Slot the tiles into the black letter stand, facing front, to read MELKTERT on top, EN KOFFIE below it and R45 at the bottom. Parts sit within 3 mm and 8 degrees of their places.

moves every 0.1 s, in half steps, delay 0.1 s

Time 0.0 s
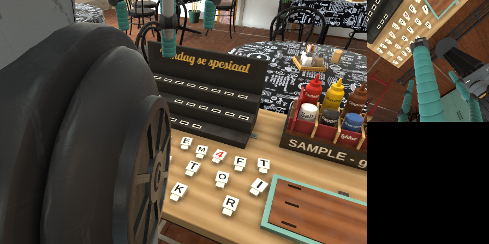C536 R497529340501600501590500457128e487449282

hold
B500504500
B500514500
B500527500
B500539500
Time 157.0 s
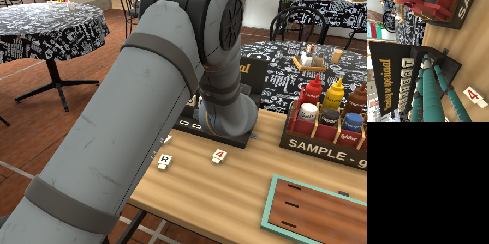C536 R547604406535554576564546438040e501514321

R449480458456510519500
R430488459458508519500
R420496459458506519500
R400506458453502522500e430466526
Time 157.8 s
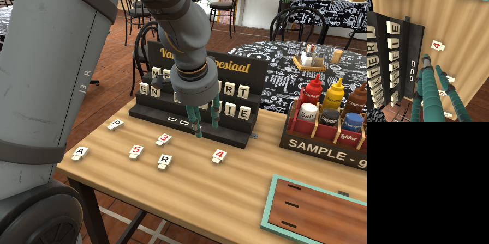C536 R511604388515596524551513415045e479501329

R417532475451486526500
R433532478451482524500
R450534483454480520500
R465534490458480517500
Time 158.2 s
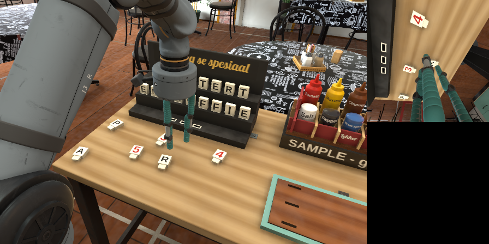C536 R495611383497599488560493421044e477515345

R476532496465482514500
R490526498476486510500
R496518499487490506500
R500510498494496501500
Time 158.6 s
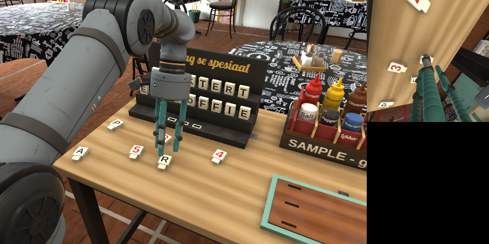C536 R491616382490593465570482431044e477533355

R500506498
R500502500500500500500
hold
hold
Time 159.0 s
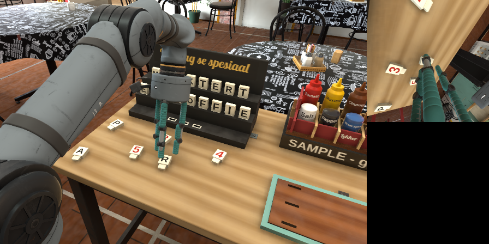C536 R491617382490593464571481432044e477534356

R502514498
R502526498
R502526498
R500520500500500500491
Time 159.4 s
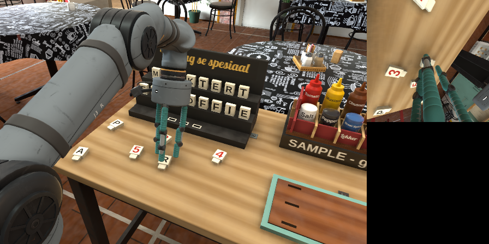C536 R491621381490593464571481432044e478536356

R500510500
hold
hold
R500500500500500500490
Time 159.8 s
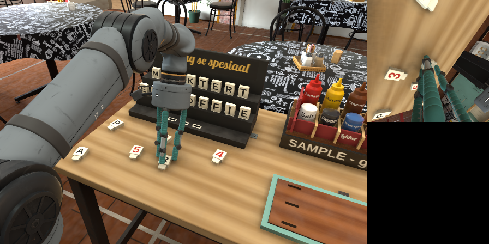C536 R491623381490593464571481432037e478537356

R502496500504500499500
R502492502509496497500
R500482502521492494500
R497476506537490488500e493388438
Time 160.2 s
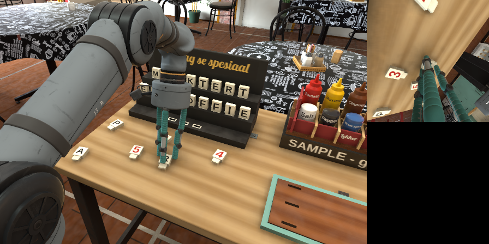C536 R491621382494595471573485433035e477528353

R496466511545490488500
R496462520549490488500
R494462533553492489500
R492460545552494491500
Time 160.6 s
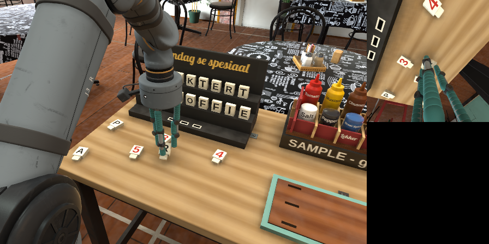C536 R490614387505600508577501436035e474506335

R494460558550498491500
R497466564550502491500
R497476560544502492500
R499484553538502495500
